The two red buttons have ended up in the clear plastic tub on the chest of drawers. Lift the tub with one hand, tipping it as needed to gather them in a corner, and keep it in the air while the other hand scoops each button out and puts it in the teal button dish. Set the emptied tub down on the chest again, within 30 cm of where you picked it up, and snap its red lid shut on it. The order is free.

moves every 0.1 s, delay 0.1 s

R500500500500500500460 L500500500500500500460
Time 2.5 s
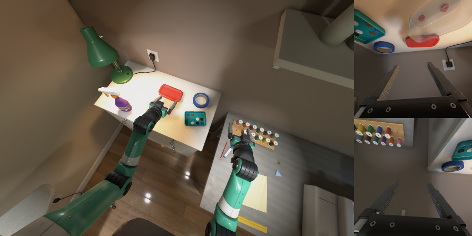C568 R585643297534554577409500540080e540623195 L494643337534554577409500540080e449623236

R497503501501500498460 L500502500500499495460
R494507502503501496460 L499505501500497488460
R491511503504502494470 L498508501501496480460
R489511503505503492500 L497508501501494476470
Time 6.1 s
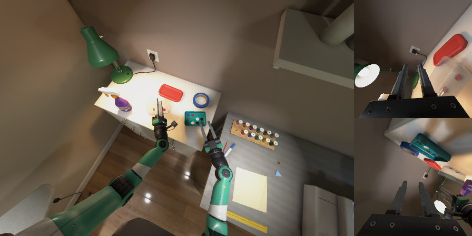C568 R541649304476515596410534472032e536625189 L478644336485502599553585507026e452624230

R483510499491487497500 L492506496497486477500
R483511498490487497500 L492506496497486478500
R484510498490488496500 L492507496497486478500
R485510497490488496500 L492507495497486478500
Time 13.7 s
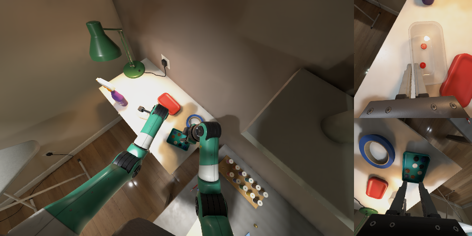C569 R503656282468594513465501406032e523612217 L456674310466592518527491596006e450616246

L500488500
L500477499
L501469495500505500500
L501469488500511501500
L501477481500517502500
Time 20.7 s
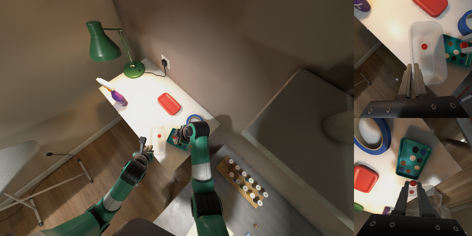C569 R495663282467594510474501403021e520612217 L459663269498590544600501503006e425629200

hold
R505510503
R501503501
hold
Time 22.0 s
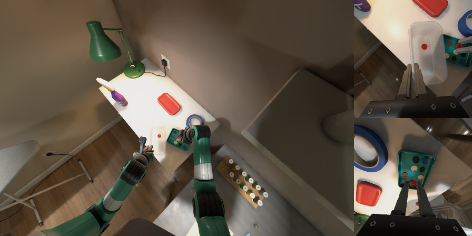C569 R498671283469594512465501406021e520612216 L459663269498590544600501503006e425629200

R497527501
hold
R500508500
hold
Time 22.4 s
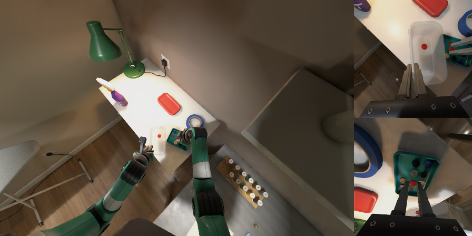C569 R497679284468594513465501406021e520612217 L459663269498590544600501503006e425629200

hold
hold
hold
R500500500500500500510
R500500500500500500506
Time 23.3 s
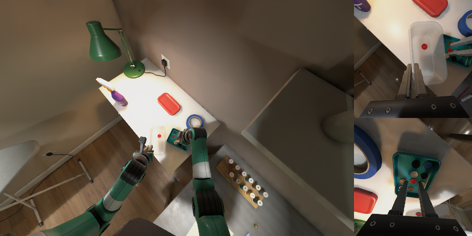C569 R497679284469594513465501406027e520612217 L459663269498590544600501503006e425629200

R497462501500498500505
R493450501501495500500
R486445501501491500500
R480444501502487500500
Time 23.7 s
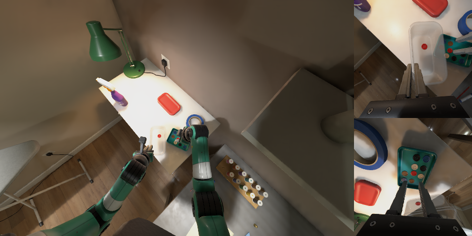C569 R495666284468594512469502405032e519612217 L459663269498590544600501503006e425629200

R474451501502483499500
R469462501502480499500
R467476501502478499500
R466488502503477499500
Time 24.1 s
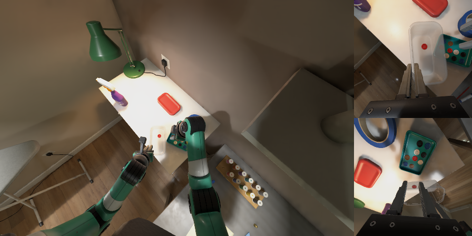C569 R487653284467594508488505401032e515607222 L459663269498590544600501503006e425629200

R466497502503477499500
R466502502503477499500
R472503501503481499500
R481502501502487500500
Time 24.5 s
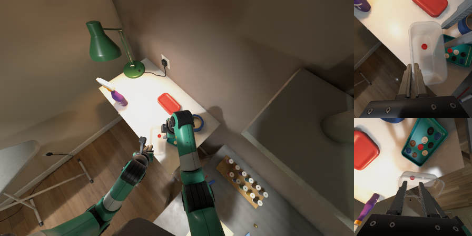C569 R476652285467594503512507401032e510602226 L459663269498590544600501503006e425629200

hold
R497500500
hold
hold
R497511500
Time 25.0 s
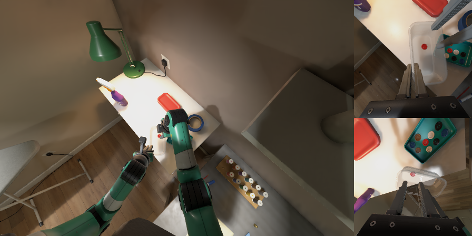C569 R474653285467594502518509402032e509601226 L459663269498590544600501503006e425629200

R493521501501499500500
R490531501
R489533501
R489533501
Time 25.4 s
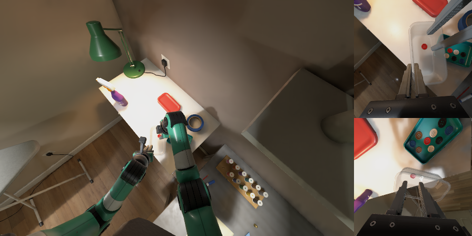C569 R472660285467594502519509402032e508600226 L459663269498590544600501503006e425629200

R489530501
R491525501
R493519501
R496512501
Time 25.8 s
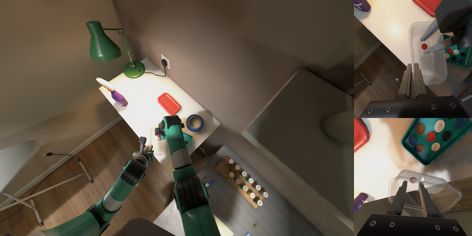C569 R469669285467594502519509402032e506598227 L459663269498590544600501503006e425629200

hold
hold
R500501500
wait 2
R500501500500499500469
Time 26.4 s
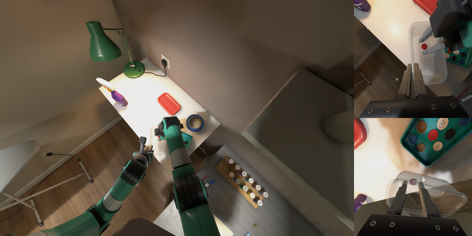C569 R468670285467594503519509402032e505597228 L459663269498590544600501503006e425629200

hold
hold
R500500500
hold
hold
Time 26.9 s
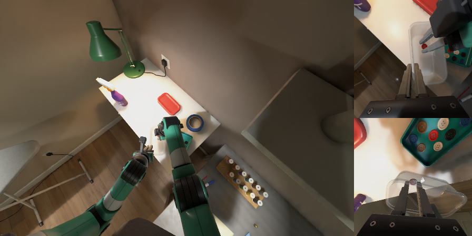C569 R468670285467594502520509402021e505597228 L459663269497590544600501503006e425629201

hold
R505484500
R511468499
R518454499500501500500
R522451497499503500500
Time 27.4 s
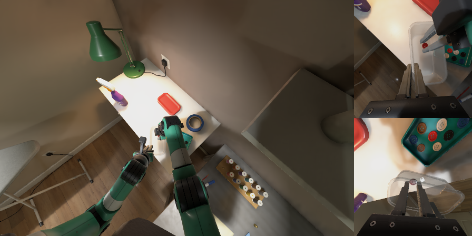C569 R470665285467594503520510402021e507600226 L459663269498590544600501503006e425629200

R528459497498510500500
R534471496497517501500
R539485496496522501500
R541497496496525501500
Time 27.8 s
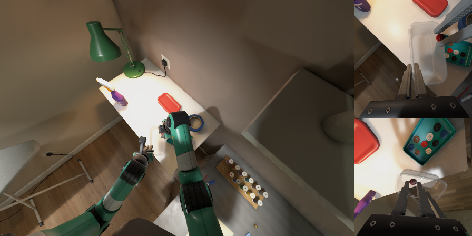C569 R478653285467594505509508401021e512604224 L459663269498590544600501503006e425629200

R541512497496526501500
R540528497496526501500
R538545497496525501500
R534554497496522501500
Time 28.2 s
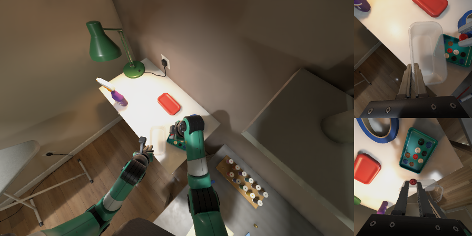C569 R491657284467594510481504402021e518610219 L459663269498590544600501503006e425629200

R524545498498515501500
hold
hold
R501503500
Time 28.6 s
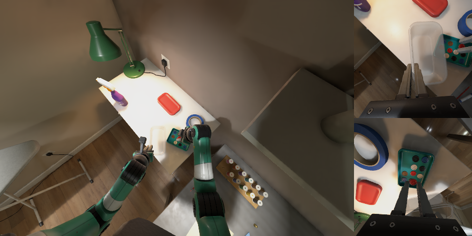C569 R498669283468594513465501406021e521613216 L459663269498590544600501503006e425629200

hold
hold
R487512500
R476523501
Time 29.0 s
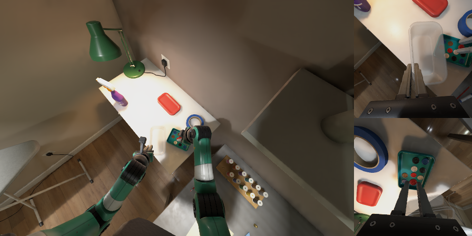C569 R498670283468594513465501406021e521613216 L459663269498590544600501503006e425629200

R475530500
R483527500
R493518500
hold
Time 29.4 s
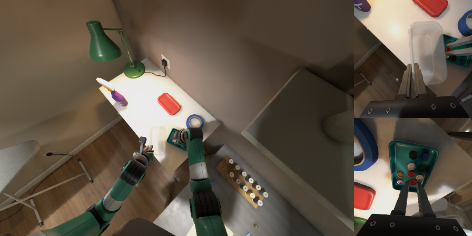C569 R492679283468594513465501406021e518612216 L459663269498590544600501503006e425629200

hold
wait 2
R500500500500500500510
R500500500500500500506
hold
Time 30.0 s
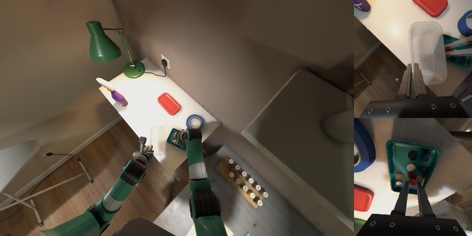C569 R492680283468594513465501406023e518612216 L459663269498590544600501503006e425629200

hold
hold
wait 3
R500486500 L497500514500492499500
R500472500 L493500527500484498500
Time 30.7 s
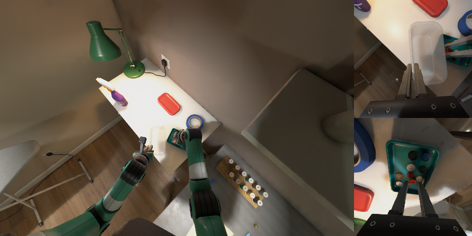C569 R492679283468594513465501406027e518612216 L459663270497590544600501504006e425629201

R500457501 L490500540500478497500
R500451501 L489500544501475496500
R499445500 L488500544501474496500
R498445500 L489500544501474496500
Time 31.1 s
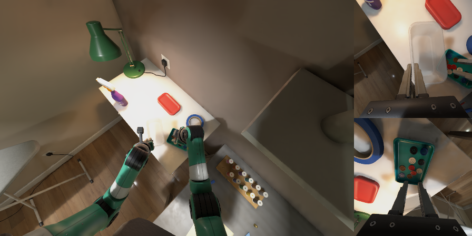C569 R492665283468594513465502406027e518612216 L456663282490590542596497528006e433629210

R498457500 L489499544501474496500
L489499544500474496500
L489500544501474496500
L489500544501474496500
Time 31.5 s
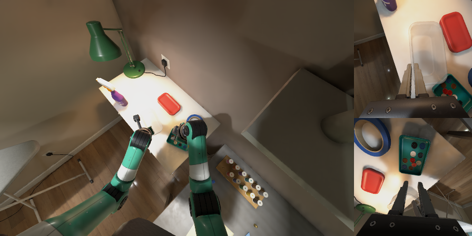C569 R491655283468594513465502406027e517611218 L452663296482591538584494554006e439627223

L489500544501475496500
L489500543500475496500
L489501543500474496500
L490504542500475497500
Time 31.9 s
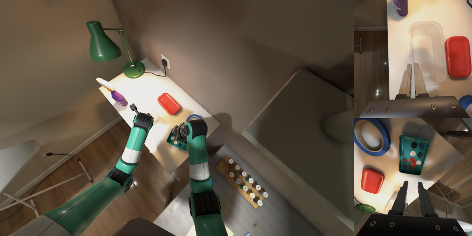C569 R491654283468594513465501406027e517611218 L449664309477592532565491575006e443622236

L492515535501479497500
L494525526501485498500
L496531515501491499500
L498529507
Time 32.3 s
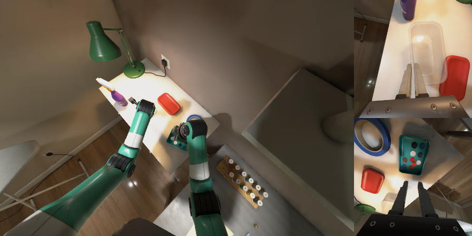C569 R491654283468594513465501406027e517611218 L446670319473592527549489586006e444617246

L500520502
hold
hold
hold
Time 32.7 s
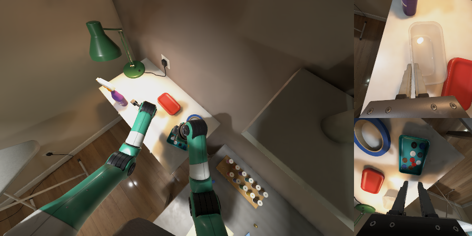C569 R491654283468594513465501406027e517610218 L446674320472592527548489587006e444617246

hold
L500500500500500499517
hold
hold
hold
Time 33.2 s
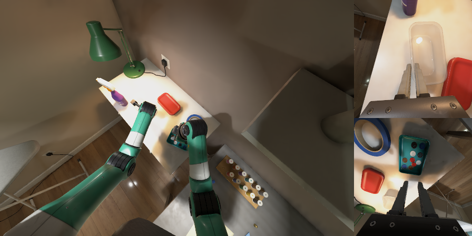C569 R491654283468594513465501406027e517610218 L446674320473592527548488587023e444617246

hold
hold
L500493500
L500480500
L500468500
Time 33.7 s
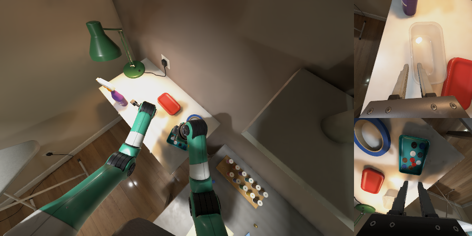C569 R491654283468594513465501406027e517610218 L446673319473592527548488587023e444617246

L500460501
R500500500500500501500 L490460502499498502505
R500500500501500501500 L472465503499494504500
R500500500501500502500 L453474504498490506500
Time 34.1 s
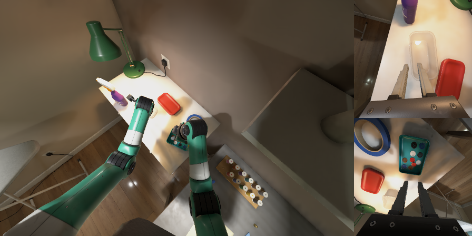C569 R491654283468594513465501406027e518611218 L444661320471592527547489588028e444616248

L440486503498488507500
R499500500499499501500 L436497503497490507500
R499500500499499499500 L435506504495495507500
L446508505495499505500
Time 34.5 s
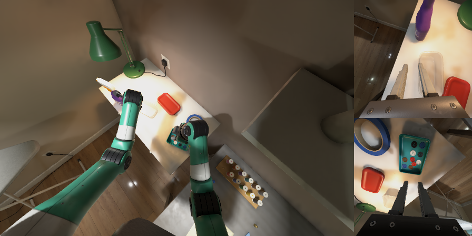C569 R491654283466593513466501406027e518611218 L425658321463591520538495593028e439615251

L464507504
hold
hold
hold
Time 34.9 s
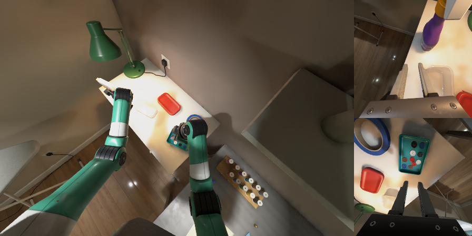C569 R491654283467594513466501406027e517610218 L416660322461590518538499592028e435614253

hold
B500500499
B500501491
B501501476
B502501459
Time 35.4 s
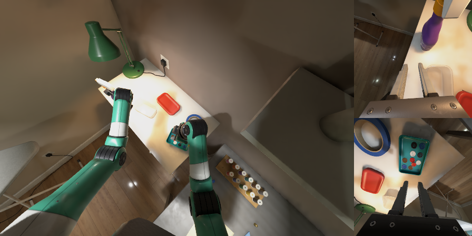C569 R492654283468594513464501407027e518610218 L419660323461590518540499592028e437614254

B503500444
B504501433
B504501426
B504501425
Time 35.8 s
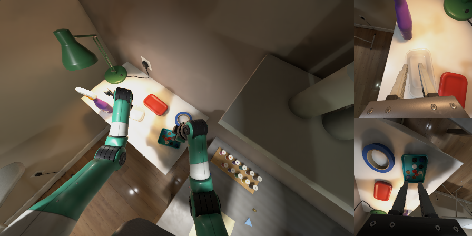C569 R500656286468594515461501408027e523612219 L428661329461590520544499590028e443615259

B504501429
B503501438
R499500500 B502501452
B501500468
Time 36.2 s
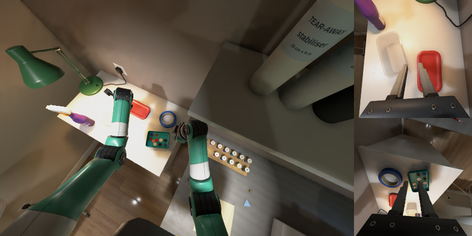C569 R501659284468594514462501408027e525615218 L429664326461590519542499591028e444618256

B501500486
hold
hold
hold
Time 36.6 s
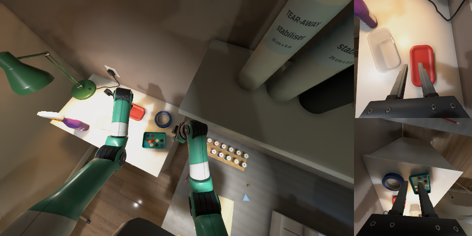C569 R495656286468594514464501407027e520612220 L422661326461590519541499591028e439615257

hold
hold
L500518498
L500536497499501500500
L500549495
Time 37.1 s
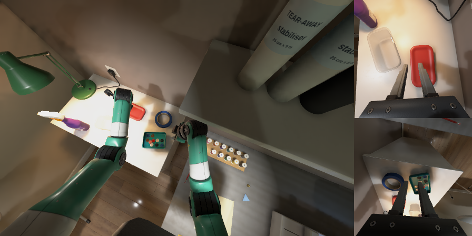C569 R495656286468594514463501407027e520612220 L422665326461590519541499591028e439616256

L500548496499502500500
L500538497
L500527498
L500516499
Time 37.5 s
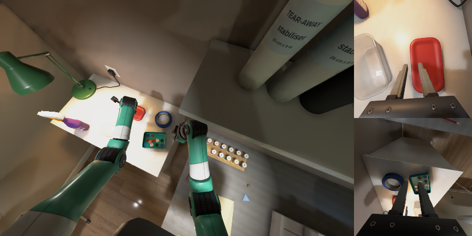C569 R495656286468594514463501407027e520612220 L422678325461590518542500591028e439617255

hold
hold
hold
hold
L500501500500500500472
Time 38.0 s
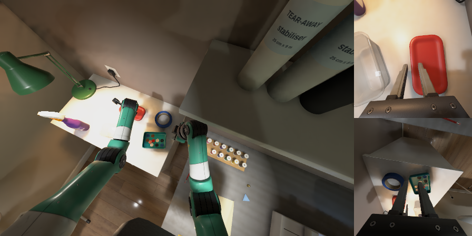C569 R495656286468594514463501407027e520612220 L422680325461590519542500591028e439617255

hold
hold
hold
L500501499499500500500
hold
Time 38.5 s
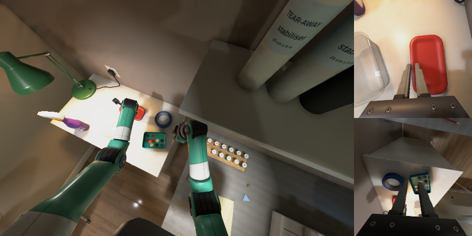C569 R495656286468594514463501407027e520612220 L422680325461590519542499591011e439617254

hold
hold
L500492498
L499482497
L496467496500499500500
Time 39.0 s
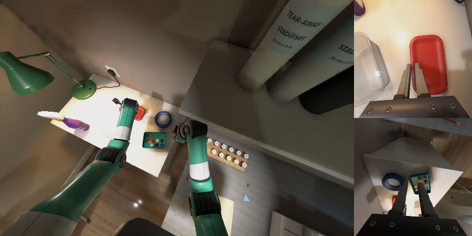C569 R495656286468594514463501407027e520612220 L422679325461590518543500591011e439617254

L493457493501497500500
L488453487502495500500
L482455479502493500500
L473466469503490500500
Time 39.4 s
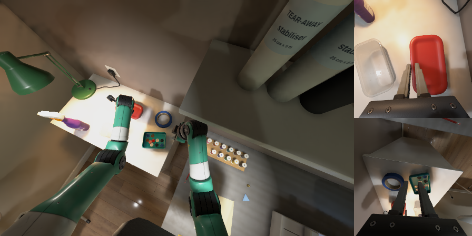C569 R495656286468594514463501407027e520612220 L420666323461590519540498592011e437619252

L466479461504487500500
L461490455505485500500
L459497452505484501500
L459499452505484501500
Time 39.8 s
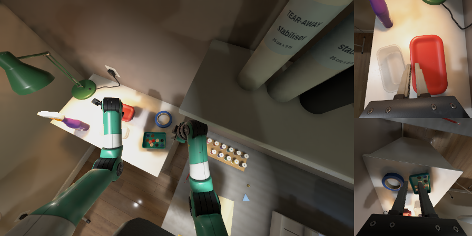C569 R495656286468594513464501407027e520612220 L409659311459590518528494596011e433624243

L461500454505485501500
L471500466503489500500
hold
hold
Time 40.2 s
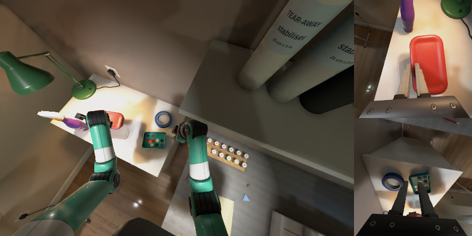C569 R495656286468594513464501407027e520612220 L398659298457589516513489598011e431627234

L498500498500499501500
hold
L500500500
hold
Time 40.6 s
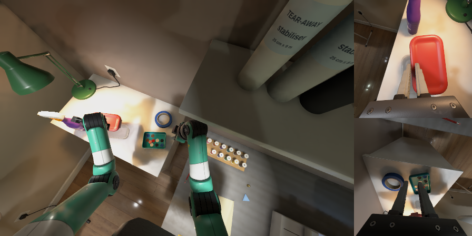C569 R495656286468594514463501407027e520612220 L397659297456588515512489599011e431627234

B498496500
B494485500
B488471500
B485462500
